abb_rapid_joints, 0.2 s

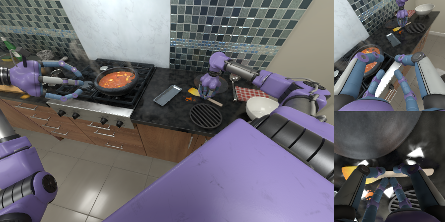R joints -4 77 89 110 -104 -113, 464 -661 10, 0 0 -100, -82 58 0, 25, tips 0 -29 179, 31 -3 180, -2 16 181, -19 2 181. L joints 50 0 82 120 -140 120, 671 29 287, 2 -86 -50, -87 -26 41, 49, tips 0 35 179, 35 0 179, 0 -34 179, -35 0 179. Camera 84 -45 604, 54 -37 -76, -57 -82 0
T_ROB_R: MoveAbsJ [-3.7,77.4,88.9,110.1,-103.7,-113.3], vmax, fine, tool0;
T_ROB_R: g_MoveTo 25.2;
T_ROB_R: Set_thumb [0.0,-29.2,179.4];
T_ROB_R: Set_index [31.2,-3.3,180.4];
T_ROB_R: Set_middle [-1.6,15.6,180.8];
T_ROB_R: Set_ring [-18.5,1.5,181.4];
T_ROB_L: MoveAbsJ [50.2,0.3,81.6,120.1,-139.9,120.4], vmax, fine, tool0;
T_ROB_L: g_MoveTo 49.4;
T_ROB_L: Set_thumb [0.0,34.7,178.7];
T_ROB_L: Set_index [34.8,0.2,179.1];
T_ROB_L: Set_middle [-0.2,-34.3,178.6];
T_ROB_L: Set_ring [-34.8,-0.1,179.0];

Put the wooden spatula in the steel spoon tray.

T_ROB_R: MoveAbsJ [-3.1,77.4,89.0,110.5,-104.8,-112.7], vmax, fine, tool0;
T_ROB_R: g_MoveTo 10.3;
T_ROB_R: Set_thumb [0.0,-24.2,177.3];
T_ROB_R: Set_index [21.2,0.3,176.4];
T_ROB_R: Set_middle [-0.1,4.9,175.4];
T_ROB_R: Set_ring [-6.0,-0.2,175.0];
T_ROB_L: g_MoveTo 49.8;
T_ROB_L: Set_thumb [0.0,34.8,178.7];
T_ROB_L: Set_index [35.2,0.2,179.1];
T_ROB_L: Set_middle [-0.2,-34.8,179.4];
T_ROB_L: Set_ring [-34.9,-0.1,178.9];
